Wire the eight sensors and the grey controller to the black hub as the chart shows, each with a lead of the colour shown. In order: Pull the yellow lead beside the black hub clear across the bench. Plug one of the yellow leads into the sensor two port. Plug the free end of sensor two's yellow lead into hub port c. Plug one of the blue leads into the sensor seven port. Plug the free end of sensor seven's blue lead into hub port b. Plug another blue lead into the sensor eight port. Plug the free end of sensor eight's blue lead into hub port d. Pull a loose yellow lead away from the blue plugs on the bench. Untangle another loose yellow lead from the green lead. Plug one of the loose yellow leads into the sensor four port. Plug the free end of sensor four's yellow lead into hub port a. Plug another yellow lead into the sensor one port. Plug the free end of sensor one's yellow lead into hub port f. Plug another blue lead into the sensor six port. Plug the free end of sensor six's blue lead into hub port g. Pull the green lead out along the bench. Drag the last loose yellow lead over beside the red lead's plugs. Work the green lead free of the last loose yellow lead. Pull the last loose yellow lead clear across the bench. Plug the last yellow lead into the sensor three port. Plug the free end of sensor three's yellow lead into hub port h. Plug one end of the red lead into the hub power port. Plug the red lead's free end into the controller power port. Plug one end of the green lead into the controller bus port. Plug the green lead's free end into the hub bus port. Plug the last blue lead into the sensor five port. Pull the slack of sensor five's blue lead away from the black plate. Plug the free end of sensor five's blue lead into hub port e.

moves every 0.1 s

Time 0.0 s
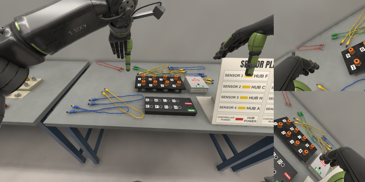C541 R575536332500600501481499598096t515488623i521606624m504606625r487607622l472604602e622521253 L488545353500600500518500402096t515512623i521394624m504394625r487393622l472396602e426523296 E489541

R499499499 L499499499
R499497499 L499498499
R499493499e500495500 L499493499e501494500
R499487499e501489500 L499487499e501488500
R499482499e501484500 L499482499e501482500
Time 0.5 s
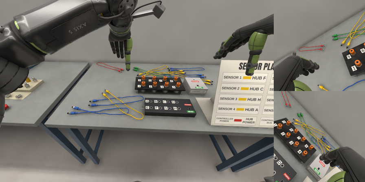C541 R575536332500600501481499598096t515488623i521606624m504606625r487607622l472604602e622521253 L488544353500600500518500402096t515512623i521394624m504394625r487393622l472396602e426523296 E489541

R499477499e500480500 L499478499e501479500
R499473499e499477500 L499473499e502476499
R499474499e499477500 L499474499e502477500
R499477499e500479500 L499477499e501479500
R499479499e501481500 L499479499e501480500
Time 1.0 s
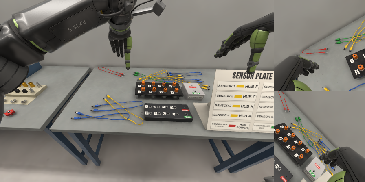C541 R575535332500600501481499598096t515488623i521606624m504606625r487607622l472604602e621521253 L488543353500600500518500402096t515512623i521394624m504394625r487393622l472396602e427523296 E489541

R499479499e501481500 L499479498e501480500
R499478499e500480500 L499478498e501479500
R499479498e501481500 L499479499e501480500
R499479498e501482500 L499479499e501480500
R499478499e500481501 L499479499e501480500
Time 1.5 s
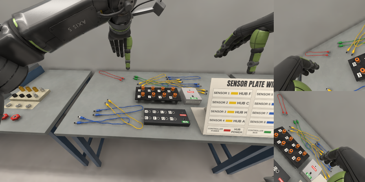C541 R575535332500600501481499598096t515488623i521606624m504606625r487607622l472604602e621521253 L488543353500600500518500402096t515512623i521394624m504394625r487393622l472396602e427523296 E489541

R499479499e501482501 L499480498e501480500
R499480498e501482500 L499480498e501481501
R499479498e501481500 L499479499e501480501
R499477499e500479500 L500477499e502478500
R499478499e500480500 L499478498e501479500
